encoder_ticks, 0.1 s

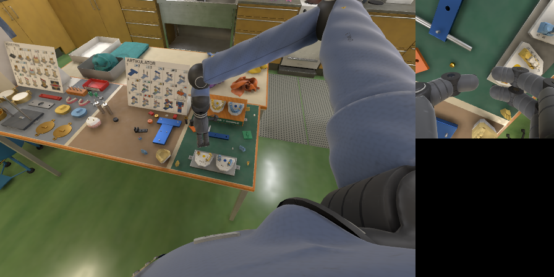R joints 98 39 -119 117 -64 -4 -8, 637 -177 76, -2 4 -100, -99 11 2, 16, tips 0 -20 159, 15 19 160, -15 18 161. Torso joints 785. Base. Head -20 52. Camera 128 -32 773, 58 -21 -79, -34 -94 0
3157,2487,699,3379,1318,2000,1958,16,0,-20,159,15,19,160,-15,18,161,785,0,0,2048,1820,2639

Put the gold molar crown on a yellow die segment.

3144,2471,720,3327,1305,2006,2162,17,0,-20,159,15,18,160,-15,18,161,782,0,0,2048,1821,2639
